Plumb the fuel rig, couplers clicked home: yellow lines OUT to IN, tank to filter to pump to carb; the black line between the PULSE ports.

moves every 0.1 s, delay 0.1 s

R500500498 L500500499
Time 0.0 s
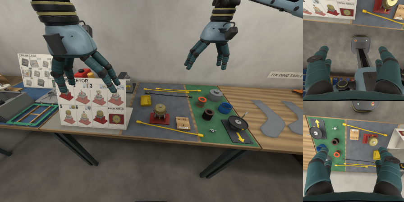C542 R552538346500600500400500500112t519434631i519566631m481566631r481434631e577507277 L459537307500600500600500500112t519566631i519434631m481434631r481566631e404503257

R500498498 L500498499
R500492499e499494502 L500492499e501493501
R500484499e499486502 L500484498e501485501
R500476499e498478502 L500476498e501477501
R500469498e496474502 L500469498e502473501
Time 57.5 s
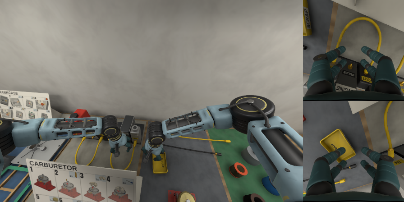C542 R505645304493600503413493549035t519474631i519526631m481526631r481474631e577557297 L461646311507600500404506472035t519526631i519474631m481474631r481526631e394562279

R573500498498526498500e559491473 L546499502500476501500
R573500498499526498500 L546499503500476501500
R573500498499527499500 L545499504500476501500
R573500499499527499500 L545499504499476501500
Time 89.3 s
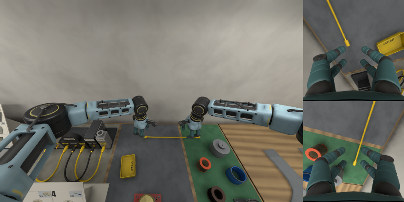C542 R558636332498600501476499597036t519474631i519526631m481526631r481474631e607553280 L487637333500600501466501406036t519526631i519474631m481474631r481526631e422564295

R540537517500515499500 L514537515500478499500
R534533515500513499500 L512533513500480499500
R525525511500510499500 L509526509500485499500
R517517507501507499500 L506518506500489499500
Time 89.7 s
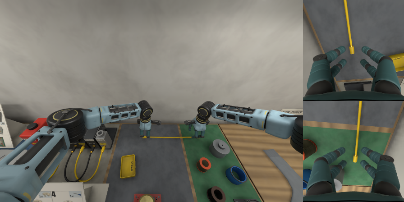C542 R569648337499600500491500600036t519474631i519526631m481526631r481474631e607559280 L491647338501600500488500401036t519526631i519474631m481474631r481526631e431571296

R509509504501504500500
L500504500
hold
R499499499 L499500499
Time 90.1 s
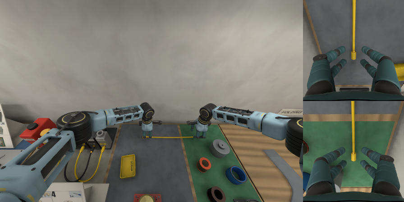C542 R575653340499600500499500600036t519474631i519526631m481526631r481474631e606561280 L494653340501600500500500400036t519526631i519474631m481474631r481526631e435574295

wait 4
R498498499
hold
hold
hold
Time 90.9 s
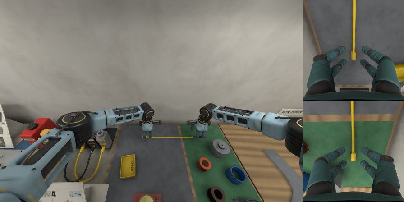C542 R575653341499600500499500600036t519474631i519526631m481526631r481474631e606561280 L494654340501600500500500400036t519526631i519474631m481474631r481526631e435574295

hold
R499505498t500504499i500494499m500494499r500506499 L499505499t500497499i500505499m500505499r500494499
R499511499t500515495i500477492m500478492r500523492 L499512499500499500500t500486496i500522493m500522493r500478493
R499519499t500506499i500490498m500490498r500510498 L499520499t500495499i500508498m500508498r500492498
R499524500500501500500t500517495i500475490m500475490r500525490 L500524499t500484495i500523491m500524491r500477491
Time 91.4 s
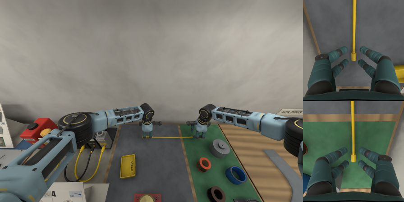C542 R575655341499600500499500600016t519482628i519515628m481515628r481485628e606562280 L494656340501600500501500400018t519519629i519484628m481485629r481515629e436575295

R499524499t500494503i500511504m500510504r500490504 L500524498t500505502i500491503m500490503r500510503
R500521499 L499520498i500489504m500489504
R499513499 L499514498
R499507498t500495501
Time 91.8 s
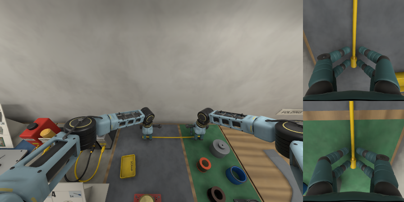C542 R575663341499600500500500600021t519480631i519517630m481517630r481483630e603566282 L494663340501600499501499400021t519520630i519482630m481482630r481518630e438579294

L499503499t500502501
Ri500501500r500498500
Rm500501500
Rt500505500i500495500m500495500r500505500 Lt500495500i500505500m500505500r500496500
Rm500495500
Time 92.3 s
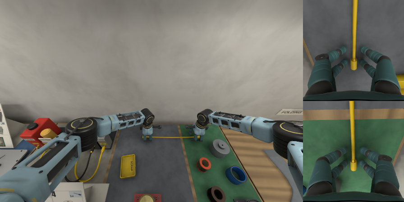C542 R575664341499600500500500600029t519477631i519522631m481522631r481478631e603567282 L494665340501600500501500400029t519523631i519478631m481478631r481522631e439580294

R499499499t500505500i500495500 Lt500495500i500505500m500505500r500496500
Rt500505500i500495500m500495500r500505500 Lt500495500i500505500m500505500r500496500
Rt500505500i500495500m500495500r500505500 Lt500495500i500505500m500505500r500496500
Rt500505500i500495500m500495500r500505500 Lt500495500i500505500m500505500r500496500
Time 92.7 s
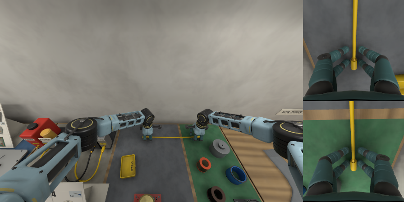C542 R575664341499600500500500600018t519483631i519517631m481517631r481483631e603567282 L494665340501600500501500400018t519517631i519483631m481483631r481518631e439580294

Rt500505500i500495500m500498500r500501500 Lt500495500i500505500m500505500r500496500
Rt500505500i500495500m500501500 Lt500495500i500505500m500501500r500501500
Rt500505500i500495500 Lt500495500i500505500r500501500
Rt500505500i500495500m500500499 Lt500494500i500505500
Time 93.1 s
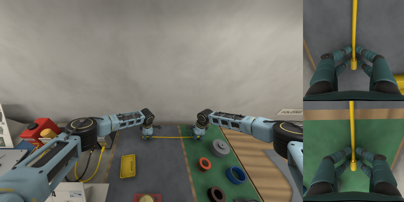C542 R575664341499600500500500600006t519489631i519511631m481515632r481485632e603567282 L494664340501600500501500400006t519511631i519489631m481486632r481516631e439580294

Rt500506500i500494500 Lt500494500i500506500
Rt500507499i500493499 Lt500493499i500507499
Rt500503499i500496499r500502500 Lt500489495i500516493m500515494r500486495
Rt500519489i500472484m500475488r500526487 Lt500472482i500539473m500538476r500463478
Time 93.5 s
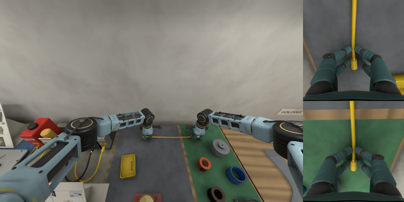C542 R575664341499600500500500600003t519491633i519511633m481516631r481485632e603567282 L494664340501600500501500400004t519509633i519489633m481485632r481517631e439580294

Rt500533476i500454461m500456468r500545466 Lt500461468i500551448m500550453r500450456
Rt500541463i500448440m500449448r500551446 Lt500458463i500552440m500550446r500449448
Rt500541464m500450449r500550447
Ri500449441
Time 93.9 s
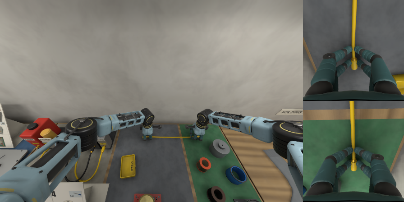C542 R575664341499600500500500600001t519492632i519509632m481513630r481488631e603567282 L494664340501600500501500400003t519509632i519490632m481489631r481514631e439580294

Lr500450449
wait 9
R499496499 L499496499
R498491498 L499491498
R494482496500498499500 L498482497501503500500e492488504
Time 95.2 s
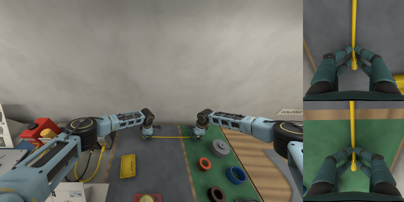C542 R575664341499600500500500600001t519492632i519509632m481513630r481488631e603567282 L494664340501600500501500400003t519509632i519490632m481489631r481514631e439580294

R490473493501496499500 L497474494501507500500
R482464489501493500500 L495465491501513500500
R476459486501490500500e508478496 L492460487501517501500
R470457483500488500500 L491457485501521501500
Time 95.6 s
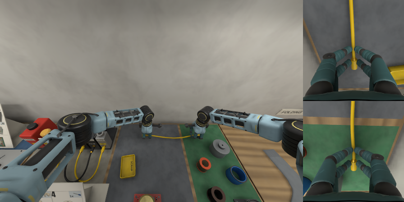C542 R572656338499600501495499600001t519492632i519509632m481513630r481488631e606563280 L493656339501600501492501400003t519509632i519490632m481489631r481514631e435576295

R467457481500487500500 L490457483500524501500
R464457479500486500500 L489457483500525500500
R464458478501486500500 L489458482500526500500
R463458478501485500500 L488458482501526500500e477477498
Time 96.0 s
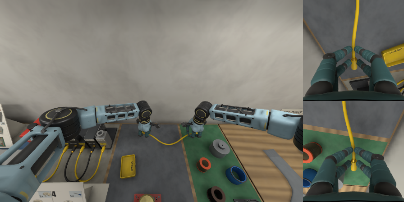C542 R562642333499600502481498598001t519492632i519509632m481513630r481488631e608556279 L490642334501600502467502405003t519509632i519490632m481489631r481514631e427569296

R463458478501485500500 L488458482501526501500e478476497
R463458478500485500500e495482504 L487458482501526501500e479477496
R463459478500486500500e493482506 L488458482501526500500e480478496
R463459478500486500500e492481506 L487458483501526500500
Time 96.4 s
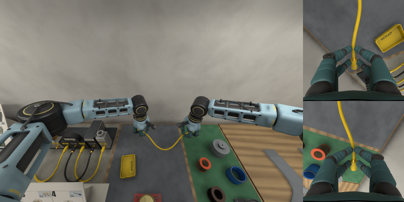C542 R550629326499600503465497594001t519492632i519509632m481513630r481488631e608551279 L487629329501600504442504419003t519509632i519490632m481489631r481514631e419561295

R464459479500486500500 L487459484501525500500
R466462480500487501500 L488462485500524500500
R470466482500488501500 L489467486500521500500
R478475486500491500500 L492474489500516500500
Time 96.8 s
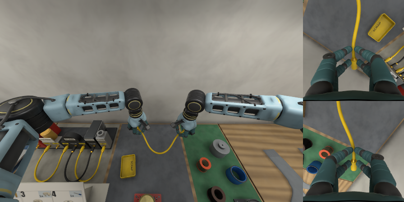C542 R539616320498600503451496587001t519492632i519509632m481513630r481488631e606545281 L483616324503600504422505437003t519509632i519490632m481489631r481514631e412555292

R484482490500494500500 L494482492500511500500
R491490494500497500500 L497489495500507500500
hold
hold
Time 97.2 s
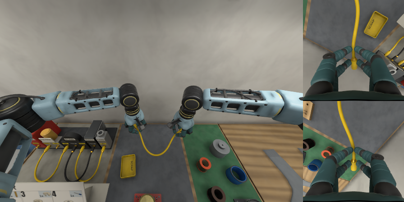C542 R534610317498600504446496584001t519492632i519509632m481513630r481488631e604543282 L481611322503600504415505448003t519509632i519490632m481489631r481514631e409552290

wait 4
R501500499
hold
hold
hold
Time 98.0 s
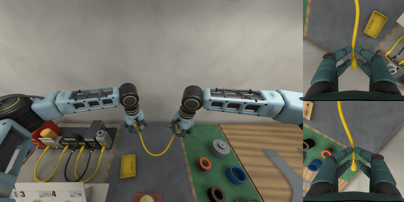C542 R534610317498600503445496584001t519492632i519509632m481513630r481488631e604542282 L481611321503600504415505448003t519509632i519490632m481489631r481514631e409552290

hold
B499504503
B498516511
B495531520
